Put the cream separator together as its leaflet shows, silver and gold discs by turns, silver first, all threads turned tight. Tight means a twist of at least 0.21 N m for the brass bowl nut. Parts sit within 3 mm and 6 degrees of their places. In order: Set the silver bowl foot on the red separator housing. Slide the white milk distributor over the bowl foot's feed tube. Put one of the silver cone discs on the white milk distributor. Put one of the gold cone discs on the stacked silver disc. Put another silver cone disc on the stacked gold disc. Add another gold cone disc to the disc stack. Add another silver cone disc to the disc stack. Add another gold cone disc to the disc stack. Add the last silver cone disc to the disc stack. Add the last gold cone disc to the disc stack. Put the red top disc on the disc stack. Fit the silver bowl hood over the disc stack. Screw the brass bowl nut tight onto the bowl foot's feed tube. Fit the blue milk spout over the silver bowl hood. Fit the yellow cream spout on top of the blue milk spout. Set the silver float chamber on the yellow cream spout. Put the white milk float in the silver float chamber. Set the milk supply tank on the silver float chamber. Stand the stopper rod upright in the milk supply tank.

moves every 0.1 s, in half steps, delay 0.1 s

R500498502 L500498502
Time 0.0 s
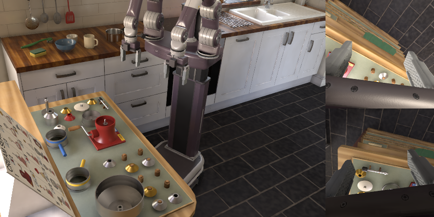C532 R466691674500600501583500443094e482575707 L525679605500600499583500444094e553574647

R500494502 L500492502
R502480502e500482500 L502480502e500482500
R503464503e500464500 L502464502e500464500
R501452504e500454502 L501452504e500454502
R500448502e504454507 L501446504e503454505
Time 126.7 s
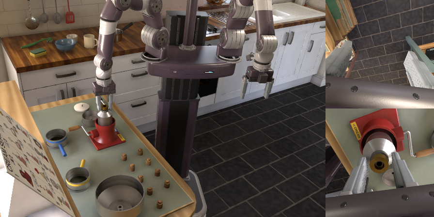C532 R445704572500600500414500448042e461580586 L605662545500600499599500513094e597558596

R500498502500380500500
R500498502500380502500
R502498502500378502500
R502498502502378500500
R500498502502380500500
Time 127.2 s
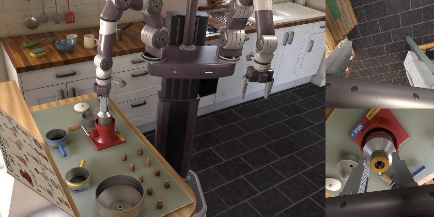C532 R445704573500600500510500400042e461580587 L605662545500600499599500513094e597558596

R500498502500380500500
R500498502500380500500
R501498504500378502500
R503498503500380502500
R502496502500380500500e507502505 Le500500498
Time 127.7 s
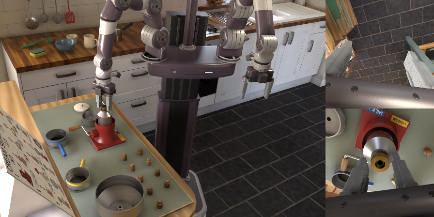C532 R445704573500600500594500466042e461580587 L605662545500600499599500513094e597558596

R500496502500380500500
R500498502500380502500
R500498502500378502500
R500498502500378500500
R500498502500380500500
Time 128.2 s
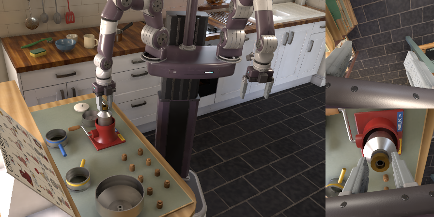C532 R445703573500600500571500570042e462580587 L605662545500600499599500513094e597558596

R500498502500380502500
R502498502500386502500
R503498503500416500500
R500498502500454500481
R500498502500482500500
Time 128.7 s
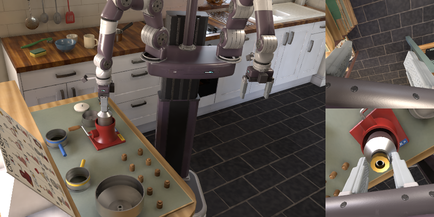C532 R445703573500600500486500599042e462580587 L605662545500600499599500513094e597558596

hold
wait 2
R502498502500500500490
hold
hold
R500498502498550500500
